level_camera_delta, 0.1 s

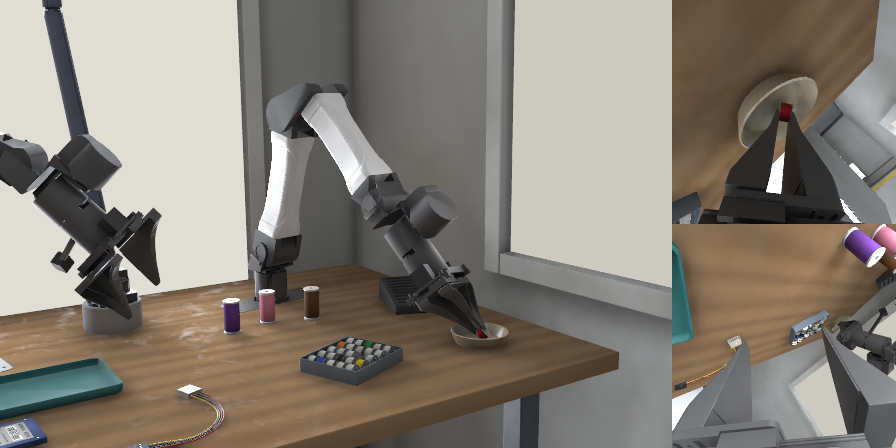R -294 270 1040, 69 72 8, 33 -42 85, 75. L 215 350 1112, 50 75 -43, 72 -64 -27, 11. Camera 376, 0 16 99, 100 2 0

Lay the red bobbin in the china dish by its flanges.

R500500500 L500501500500500500510
